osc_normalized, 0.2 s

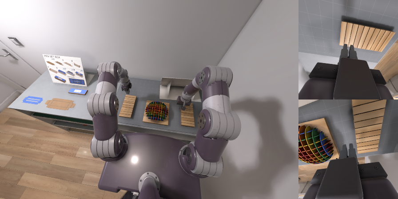R 447 -188 135, 0 1 -100, -1 -100 -1, 9. L 536 285 136, 0 1 -100, -100 1 0, 8. Base. Camera 14 10 866, 54 8 -84, 15 -99 0

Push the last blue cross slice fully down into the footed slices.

[0.024, -0.128, 0.000, 0.000, 0.000, 0.000, 0.80, 0.001, -0.003, 0.001, 0.000, 0.000, 0.000, 0.81, 0.000, 0.000, 0.000]
